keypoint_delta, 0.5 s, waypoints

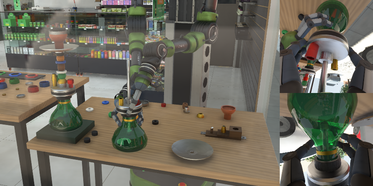R -45 475 1075, 20 47 -86, 97 0 23, 61, tips 0 -40 145, 12 44 146, -12 33 146. L -39 399 1072, -42 90 10, -5 9 -100, 105, tips 0 62 145, 12 -60 147, -12 -60 147. Base. Camera 1277, 0 31 95, 100 0 0

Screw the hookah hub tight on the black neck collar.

R501501502514500503485501496t500533492i500474496m500473491 L500499517538498463455500463t500502501i500498500m500498500 B500500500
